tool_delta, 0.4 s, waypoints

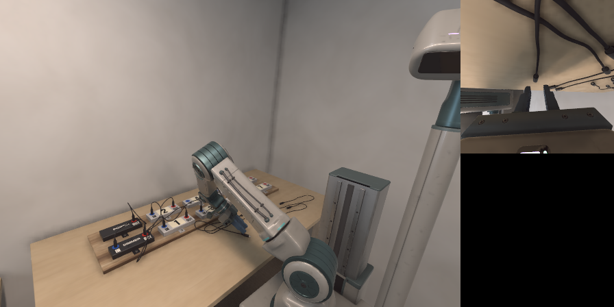R 87 605 834, 74 64 -19, 25 -1 97, 26. Base. Camera 646, 1 30 96, 100 -4 0

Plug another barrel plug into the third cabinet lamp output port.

R518499520512500510500 B500500500
